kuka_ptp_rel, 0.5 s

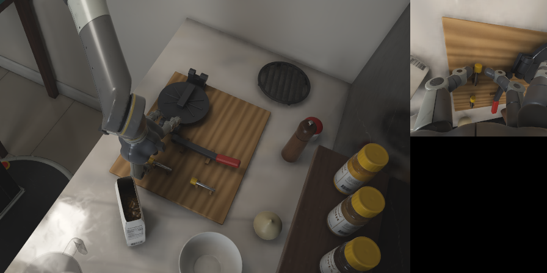R joints -75 84 -74 115 77 93 -168, 537 216 52, 9 22 -97, -13 97 21, 26, tips 0 -26 176, 30 125 157, 0 23 178, -30 124 157. Torso joints 930. Camera 787 -196 962, -14 51 -85, 88 45 12

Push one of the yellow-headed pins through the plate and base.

PTP_REL {A1 -0.97, A2 0.94, A3 1.78, A4 3.46, A5 7.65, A6 -0.85, A7 1.11}
GRIP(26.1)
